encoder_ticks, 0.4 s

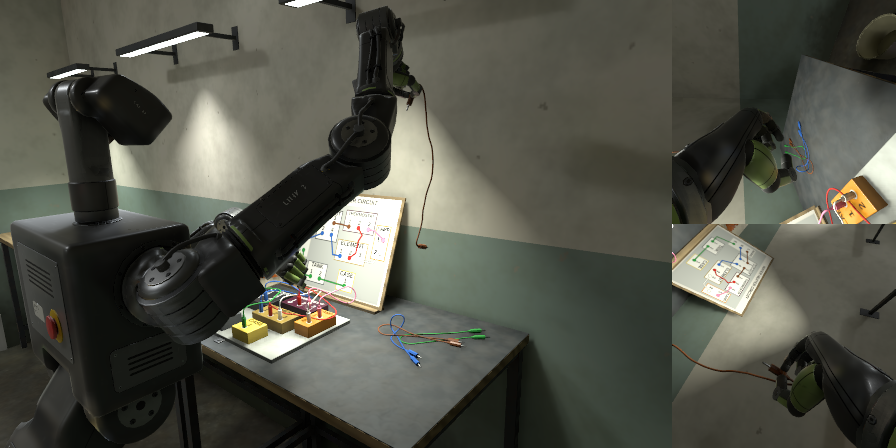R joints 121 18 -62 46 74 -72 -61, 665 -158 628, 81 -30 -50, 35 94 0, 1, tips 18 33 107, 19 53 110, 7 45 63, -10 43 56, -22 42 51. L joints 50 34 -43 121 64 -71 -48, 467 41 192, 63 -12 -77, 18 98 -1, 12, tips 17 -28 106, 17 -66 108, 6 -44 74, -10 -41 66, -21 -39 59. Torso joints 401. Base. Camera -227 -735 564, 72 67 -21, 68 -74 -4
3426,2249,1343,2570,2892,1232,1359,1,18,33,107,19,53,110,7,45,63,-10,43,56,-22,42,51,2616,2439,1564,3425,2778,1244,1500,12,17,-28,106,17,-66,108,6,-44,74,-10,-41,66,-21,-39,59,401,0,0,2048

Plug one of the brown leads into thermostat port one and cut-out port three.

3426,2249,1343,2569,2892,1232,1359,0,19,45,100,23,37,98,7,44,63,-10,43,56,-22,42,51,2616,2439,1564,3425,2778,1244,1500,12,17,-28,106,17,-67,107,6,-43,74,-10,-40,65,-22,-39,59,401,0,0,2048
